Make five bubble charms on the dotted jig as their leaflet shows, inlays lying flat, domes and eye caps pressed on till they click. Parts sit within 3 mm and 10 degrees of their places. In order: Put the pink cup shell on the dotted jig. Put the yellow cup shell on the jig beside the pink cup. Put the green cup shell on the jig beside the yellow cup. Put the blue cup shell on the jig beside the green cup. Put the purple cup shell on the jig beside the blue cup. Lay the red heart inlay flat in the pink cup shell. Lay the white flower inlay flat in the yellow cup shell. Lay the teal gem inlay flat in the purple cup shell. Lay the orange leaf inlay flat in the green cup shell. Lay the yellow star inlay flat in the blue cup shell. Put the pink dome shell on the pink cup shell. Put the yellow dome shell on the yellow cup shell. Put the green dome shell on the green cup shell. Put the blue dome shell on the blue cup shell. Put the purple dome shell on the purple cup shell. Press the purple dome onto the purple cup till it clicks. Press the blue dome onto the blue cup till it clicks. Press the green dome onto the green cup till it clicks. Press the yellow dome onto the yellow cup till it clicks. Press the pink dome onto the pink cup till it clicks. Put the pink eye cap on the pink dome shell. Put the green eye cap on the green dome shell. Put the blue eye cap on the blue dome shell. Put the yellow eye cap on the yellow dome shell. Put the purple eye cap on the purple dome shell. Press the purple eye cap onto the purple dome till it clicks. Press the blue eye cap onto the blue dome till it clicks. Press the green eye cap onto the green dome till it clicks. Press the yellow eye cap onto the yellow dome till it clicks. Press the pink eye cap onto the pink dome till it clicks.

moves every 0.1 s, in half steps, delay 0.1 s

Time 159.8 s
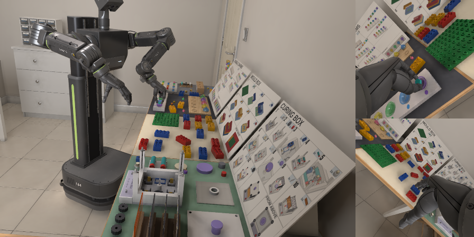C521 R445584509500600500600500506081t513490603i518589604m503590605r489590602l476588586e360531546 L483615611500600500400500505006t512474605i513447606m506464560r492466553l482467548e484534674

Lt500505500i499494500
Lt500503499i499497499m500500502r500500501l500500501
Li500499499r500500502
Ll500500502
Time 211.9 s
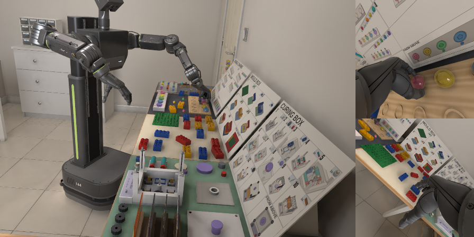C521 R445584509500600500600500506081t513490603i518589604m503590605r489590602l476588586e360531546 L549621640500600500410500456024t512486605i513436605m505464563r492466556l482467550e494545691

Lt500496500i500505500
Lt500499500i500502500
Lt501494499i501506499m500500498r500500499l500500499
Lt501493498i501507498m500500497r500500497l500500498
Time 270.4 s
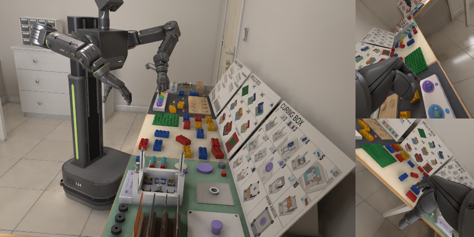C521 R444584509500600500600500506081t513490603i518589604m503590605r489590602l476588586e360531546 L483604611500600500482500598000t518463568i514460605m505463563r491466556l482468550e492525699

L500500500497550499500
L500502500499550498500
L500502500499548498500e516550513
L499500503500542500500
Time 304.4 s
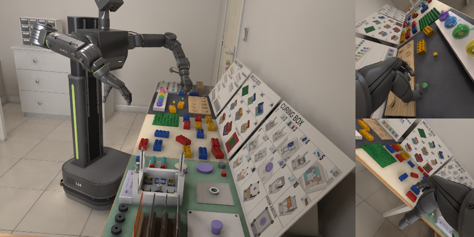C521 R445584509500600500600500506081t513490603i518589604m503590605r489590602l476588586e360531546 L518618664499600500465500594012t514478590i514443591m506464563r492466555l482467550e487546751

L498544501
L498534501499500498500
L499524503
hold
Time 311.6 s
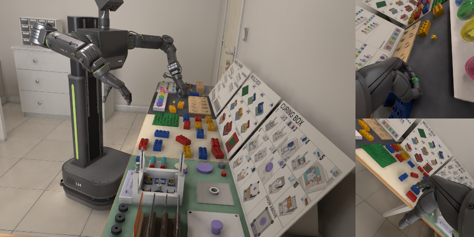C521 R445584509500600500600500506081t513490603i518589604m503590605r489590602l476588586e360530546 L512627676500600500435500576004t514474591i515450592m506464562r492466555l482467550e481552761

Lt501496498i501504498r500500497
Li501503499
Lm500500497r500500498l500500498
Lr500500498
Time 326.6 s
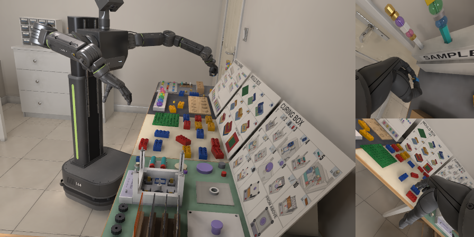C521 R445584509500600500600500506081t513490603i518589604m503590605r489590602l476588586e360531546 L571601747501600500424501435003t515473590i516451592m505463556r491465550l482466545e483541758

L435444459498552501500
L427456454498552501500
L423464452500552500500
L420474450500552500500
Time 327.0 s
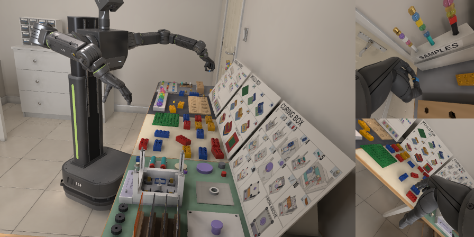C521 R445584509500600500600500506081t513490603i518589604m503590605r489590602l476588586e360531546 L563594741501600500411500455003t515473590i516451592m505463556r491465550l482466545e476541766

L418480448498550501500
L417484446498550501500
L417488446498550501500
L417490446498552501500
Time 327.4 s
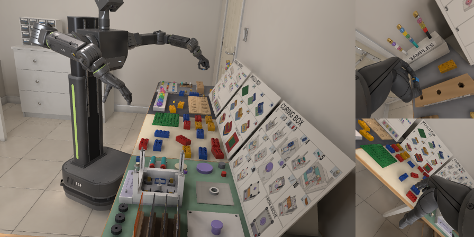C521 R445584509500600500600500506081t513490603i518589604m503590605r489590602l476588586e360531546 L551591733501600500402501480003t515473590i516451592m505463556r491465550l482466545e468544774

L417492446498552501500
L419492448501552502500
L420492450501550502500
L431492456501542502500
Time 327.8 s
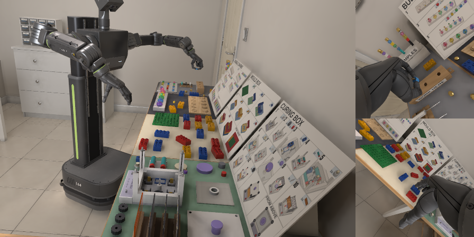C521 R445584509500600500600500506081t513490603i518589604m503590605r489590602l476588586e360531546 L539589725501600500400501506003t515473590i516451592m505463556r491465550l482466545e461548779

L443494463498534501500
L461496477498522501500
hold
L491498497498506501500
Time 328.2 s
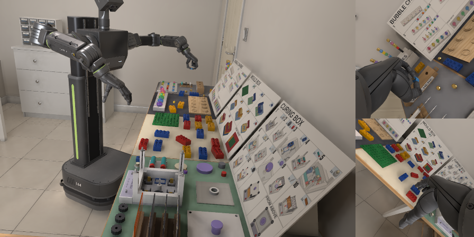C521 R445584509500600500600500506081t513490603i518589604m503590605r489590602l476588586e360531546 L530588719501600500403501524003t515473590i516451592m505463556r491465550l482466545e457550782

hold
hold
hold
hold
B500497501
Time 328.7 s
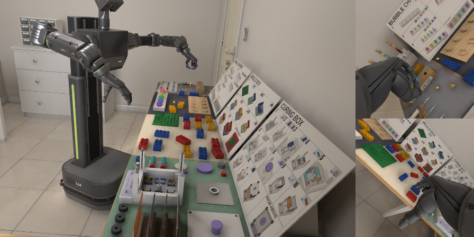C521 R445584509500600500600500506081t513490603i518589604m503590605r489590602l476588586e360531546 L530588719500600500403501525003t515473590i516451592m505463556r491465550l482466545e457550782

Lt501497500i500504498 B501492502
B503486504
B504480506
B504473509
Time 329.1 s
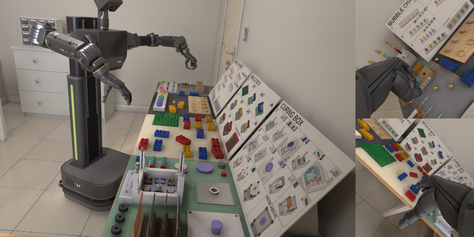C521 R445584505500600500600500507081t513490603i518589604m503590605r489590602l476588586e361531541 L528588716500600499403500524003t515473591i515452591m505463556r491465550l482466545e454550778

B505468511
B507462512
B508457513
B508452515
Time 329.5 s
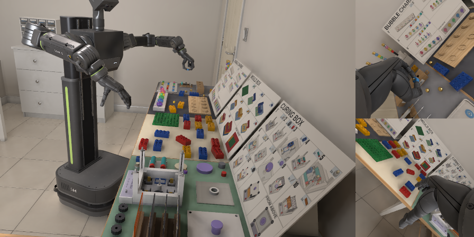C521 R446584495500600500599500510081t513490603i518589604m503590605r489590602l476588586e361531530 L523588708500600499402501522003t515473591i515452591m505463556r491465550l482466545e449550769

B509448517
B510444518
B511439519
B511436520
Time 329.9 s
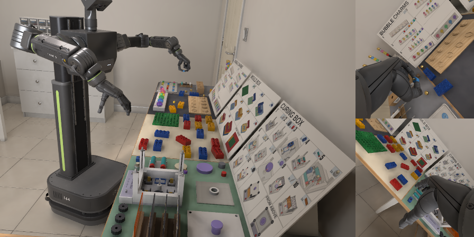C521 R449584477500600500599500515081t513490603i518589604m503590605r489590602l476588586e362531509 L515588693500600499401501517003t515473591i515452591m505463556r491465550l482466545e438550752

B512432521
B513430522
B514427523
B514426524
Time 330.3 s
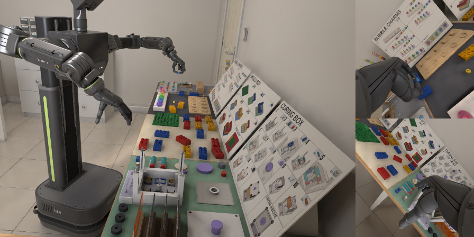C521 R453584454500600500598500521081t513490603i518589604m503590605r489590602l476588586e364531481 L507588674501600500401501511003t515473591i515452591m505463556r491465550l482466545e427550728

B514425524
B514424524
B514423524
B514423525
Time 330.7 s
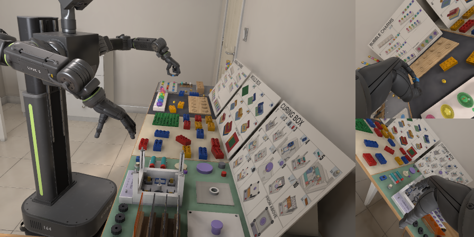C521 R460584429500600500596500528081t513490603i518589604m503590605r489590602l476588586e369531451 L498588652500600500400501504003t515473591i515452591m505463556r491465550l482466545e415550701

B514425524
L498500501 B513426524
B513427523
B513429523
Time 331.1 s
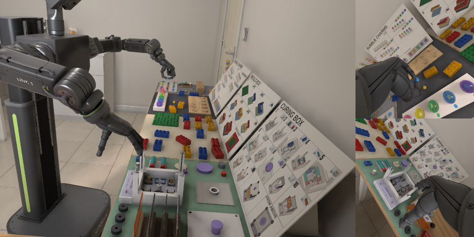C521 R469584404500600500594500534081t513490603i518589604m503590605r489590602l476588586e377531420 L491588630500600500400500497003t515473591i515452591m505463556r491465550l482466545e405550673

B513432521
B512435520
B511438519
B510442519
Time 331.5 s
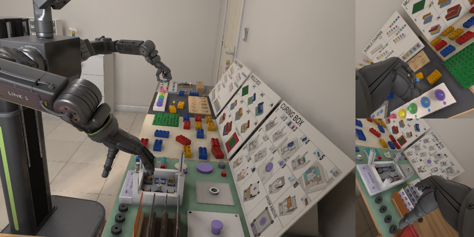C521 R478584383500600500592500540081t513490603i518589604m503590605r489590602l476588586e385531393 L487588609500600500400500491003t515473591i515452591m505463556r491465550l482466545e397550647

B509446517
B509451516
B508456514
B507461513
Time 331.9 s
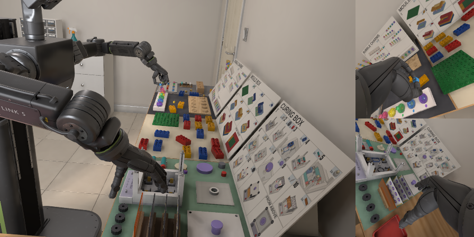C521 R486584367500600500590500544081t513490603i518589604m503590605r489590602l476588586e393531371 L483588593501600500401501486003t515473591i515452591m505463556r491465550l482466545e392550626

B505467510
B505472509
Lt500496498 B504478507
B503484505
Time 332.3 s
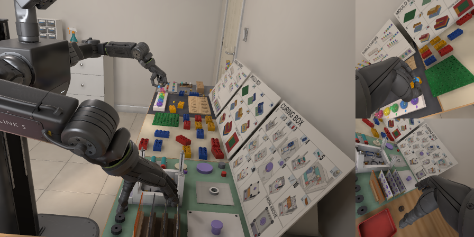C521 R491584357500600500588500547081t513490603i518589604m503590605r489590602l476588586e398531358 L482588584501600500401501483003t515473591i515452591m505463556r491465550l482466545e390550613

B501491503
hold
hold
hold
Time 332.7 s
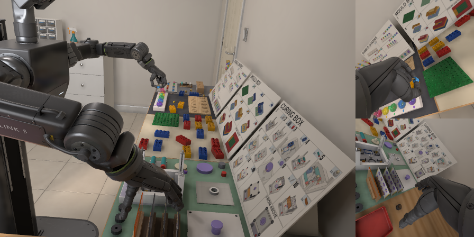C521 R492584355500600500588500547081t513490603i518589604m503590605r489590602l476588586e400531354 L482588581501600500402501483003t515473591i515452591m505463556r491465550l482466545e389550608

hold
hold
hold
hold
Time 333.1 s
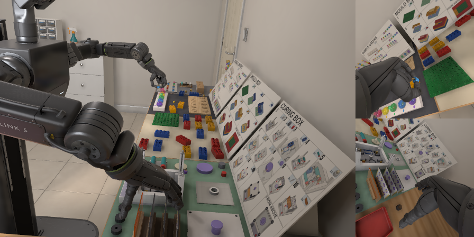C521 R492584355500600500588500547081t513490603i518589604m503590605r489590602l476588586e400531354 L482588582501600500402500483003t515473591i515452591m505463556r491465550l482466545e389550608

L498500502
L498504514
L499508533500498500500
L501518563500496500500
L501526591500494500500
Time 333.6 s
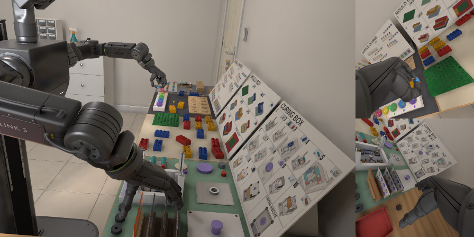C521 R492584355500600500588500547081t513490603i518589604m503590605r489590602l476588586e400531354 L482589583500600500402500483003t515473591i515452591m505463556r491465550l482466545e389550608

L501534617500492500500
L502540635500492500500
L501544643502492500500
L501548647502492500500
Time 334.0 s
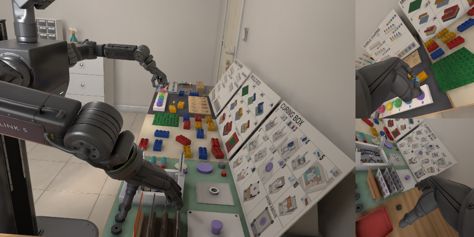C521 R492584355500600500588500547081t513490603i518589604m503590605r489590602l476588586e400531354 L482593598500600499402500479003t515473591i515452591m505463556r491465550l482466545e385552608

L500550637502492500500
L500550623502492500500
L499550591502492500500
L501546559
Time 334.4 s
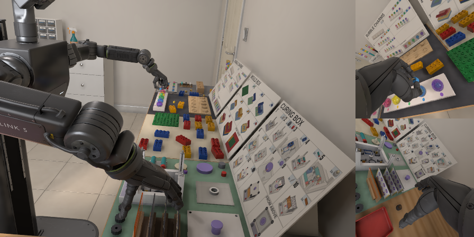C521 R492584355500600500588500547081t513490603i518589604m503590605r489590602l476588586e400531354 L483601619500600499403499476003t515473591i515452591m505463556r491465550l482466545e386551608

L500538530
L500528512
L499518504
hold
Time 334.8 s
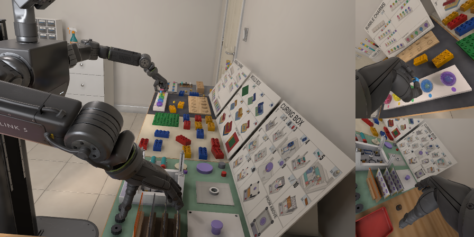C521 R492584355500600500588500547081t513490603i518589604m503590605r489590602l476588586e400531354 L483607627500600500404500473003t515473591i515452591m505463556r491465550l482466545e388551608

hold
hold
hold
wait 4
L498510498500494500500
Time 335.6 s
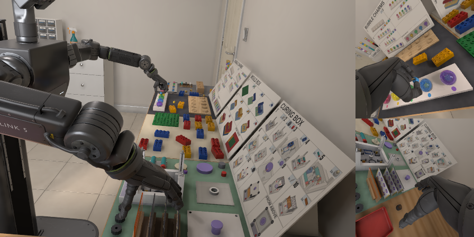C521 R492584355500600500588500547081t513490603i518589604m503590605r489590602l476588586e400531354 L483609627500600500404500473003t515473591i515452591m505463556r491465550l482466545e388551608

L498522498500490498500
L498530498500488498500
L498532500
L498526500t500497499
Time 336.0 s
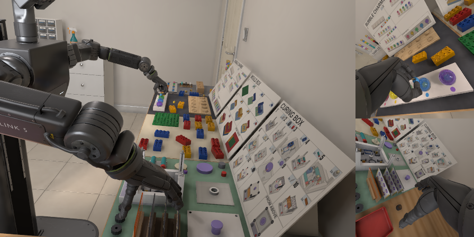C521 R492584355500600500588500547081t513490603i518589604m503590605r489590602l476588586e400531354 L483612627500600500405500469003t515473591i515452591m505463556r491465550l482466545e389551608

L498518500
L498510500
hold
hold
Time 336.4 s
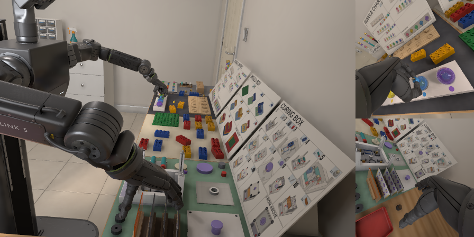C521 R492584355500600500588500547081t513490603i518589604m503590605r489590602l476588586e400531354 L483615627500600500405500468003t515473591i515452591m505463556r491465550l482466545e389551608

hold
Lt500498499i501503499
Lt500499500i500501500
Lt500501500i500499500
Lt500501500
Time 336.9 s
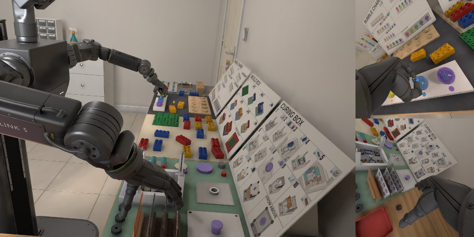C521 R492584355500600500588500547081t513490603i518589604m503590605r489590602l476588586e400531354 L483615627501600500405500468004t515474591i515451592m505463556r491465550l482466545e390551608

Lt500502500i500498500
Lt500503500i499497500
Lt500506501i499493500m500500501r500500501l500500501
Lt500503500m500500503
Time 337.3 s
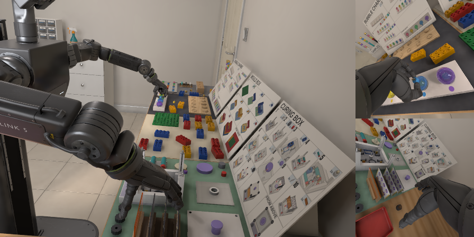C521 R492584355500600500588500547081t513490603i518589604m503590605r489590602l476588586e400531354 L483615627501600500405500468007t514476591i515449592m505463556r491465550l482466545e390551608

Lm500500505r500500502l500500501
Ll500500501
L498496498m500500503r500500502l500500501
L498484498l500500501
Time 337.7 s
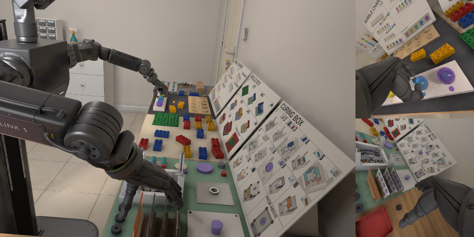C521 R492584355500600500588500547081t513490603i518589604m503590605r489590602l476588586e400531354 L483615627501600500405500468013t514479591i514443592m505463560r491465551l481466546e390551608

L500468502500498500500r500500502l500500501
L512448512500494500500l501500501
L528436528500488500500l501500501
L558444552500482500500r500500501
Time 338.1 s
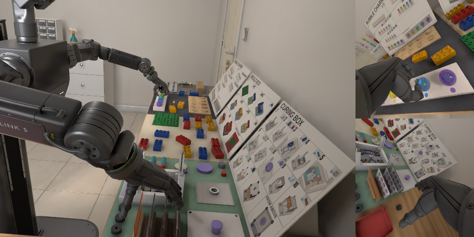C521 R492584355500600500588500547081t513490603i518589604m503590605r489590602l476588586e400531354 L484610628501600500406500466013t514479591i514443592m505463562r491465554l482466548e390551608

Re502502500 L581462573500476500500l500500501e611466482
L593486583500474500500r500501501
L589502580502476500500
L566514561504480499500l500501501
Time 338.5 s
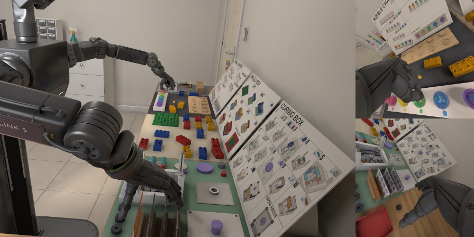C521 R492584355500600500588500547081t513490603i518589604m503590605r489590602l476588586e400531354 L494605636500600498409499458013t514479591i514443592m505463562r491465554l482466549e402547606

L542526538504486497500r500501501
L521528519
L507526509l501500501
L503518504502498500500
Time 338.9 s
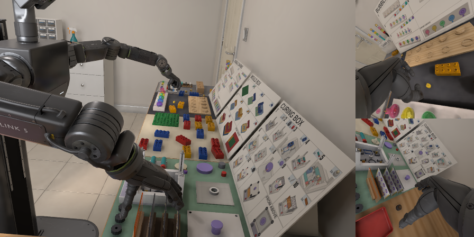C521 R492584355500600500588500547081t513490603i518589604m503590605r489590602l476588586e400531354 L502608644500600499413500450013t514479591i514443592m505463562r491466556l481467550e416547602

Ll501500500
hold
hold
hold
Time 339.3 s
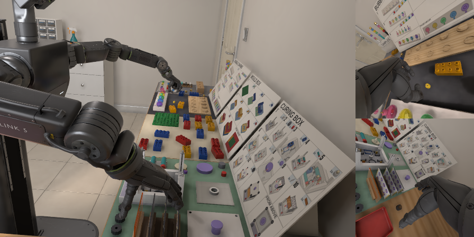C521 R492584355500600500588500547081t513490603i518589604m503590605r489590602l476588586e400531354 L503611644500600500414500449013t514479591i514443592m505463562r491467556l482467550e418548601

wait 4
L498508500
L498522500
L496544503
L496560503
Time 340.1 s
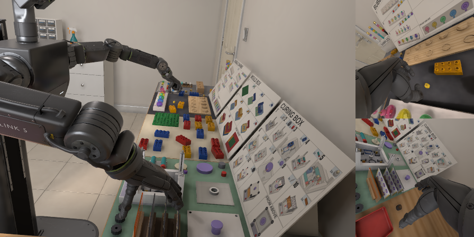C521 R492584355500600500588500547081t513490603i518589604m503590605r489590602l476588586e400531354 L503614644500600500414500449013t514479591i514443592m505463562r491467556l482467550e419549600

L496566503
L498562500
L498550500
L498538500
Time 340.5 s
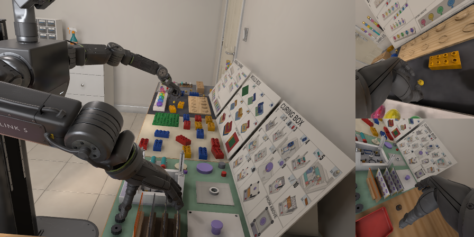C521 R492584355500600500588500547081t513490603i518589604m503590605r489590602l476588586e400531354 L503622645500600500414500449013t514479591i514443592m505463562r491467556l482467550e421553599

L498526500
L498518498
hold
hold
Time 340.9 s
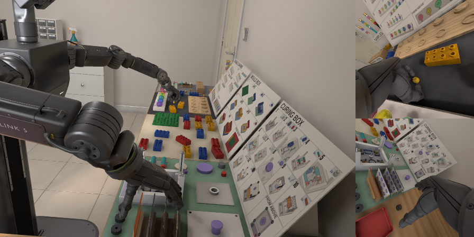C521 R492584355500600500588500547081t513490603i518589604m503590605r489590602l476588586e400531354 L503627645500600500414500449013t514479591i514443592m505463562r491467556l482467550e423556598

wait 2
Lt500495500i500505500
L500500498
hold
Li500505500
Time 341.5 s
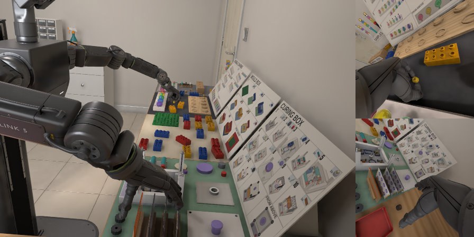C521 R492584355500600500588500547081t513490603i518589604m503590605r489590602l476588586e400531354 L503627645500600500414500449008t514476591i515446591m505463562r491467556l482467550e423557598

hold
Lt500498499i500505500
Lt500501499i500501499
Lt500498499i500502499m500500499r500500498l500500499
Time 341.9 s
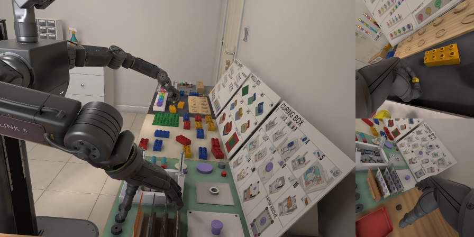C521 R492584355500600500588500547081t513490603i518589604m503590605r489590602l476588586e400531354 L503627645500600500414500449004t514474591i515451592m505463562r491467556l482467550e423557597

Lm500500497l500500498
Lt501497499r500500497
Lt501497499i501503499m500500497l500500498
Lm500500497r500500498l500500498
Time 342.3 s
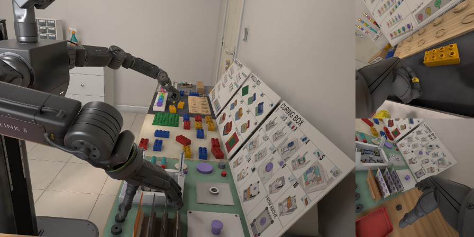C521 R492584355500600500588500547081t513490603i518589604m503590605r489590602l476588586e400531354 L503627645500600500414500449004t514474590i515451591m505463559r491467554l482467548e423557597

Lr500500498
Lt500497499i500503499m500500498l501499498
Lr500499498
Ll500499499
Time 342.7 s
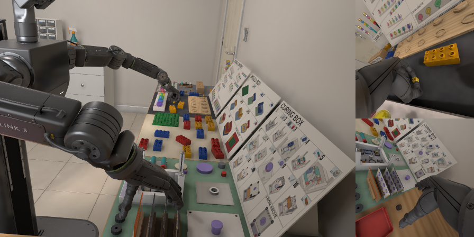C521 R492584355500600500588500547081t513490603i518589604m503590605r489590602l476588586e400531354 L503627645500600500414500449003t515473590i516451591m506463556r492467551l482467546e423557597

hold
hold
L498486500
L498470500
L496440501
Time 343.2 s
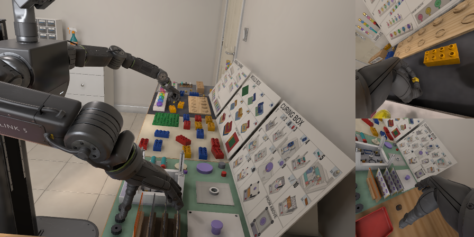C521 R492584355500600500588500547081t513490603i518589604m503590605r489590602l476588586e400531354 L503627645500600500414500449003t515473590i515451591m506463556r492466550l482466545e423556598

L492414503e472452518
L481390509e457446524
L464380519500498500500e445448526
L439398537
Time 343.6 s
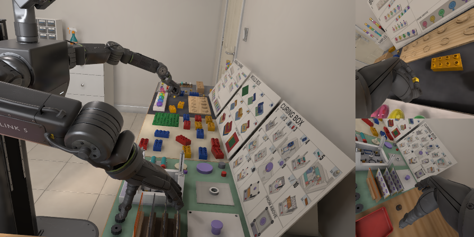C521 R492584355500600500588500547081t513490603i518589604m503590605r489590602l476588586e400531354 L503616645500600500414500449003t515473590i515451591m506463556r492466550l482466545e419551600

L415426555
L404466563498498500500
L410494560
L432518544
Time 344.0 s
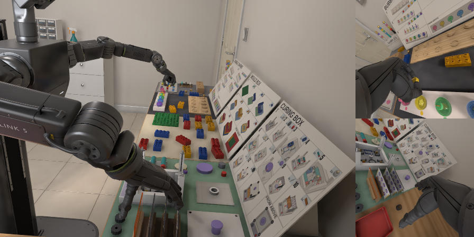C521 R492584355500600500588500547081t513490603i518589604m503590605r489590602l476588586e400531354 L492603652500600500414500448003t515473590i515451591m506463556r492466550l482466545e408546605

L457530526500498500500
L478530513
L491524505
hold
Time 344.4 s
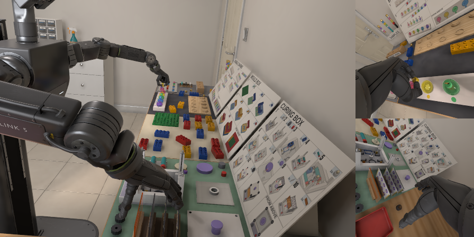C521 R492584355500600500588500547081t513490603i518589604m503590605r489590602l476588586e400531354 L484607658500600500415500448003t515473590i515451591m506463556r492466550l482466545e402548606

L498508500
hold
L498500498
hold
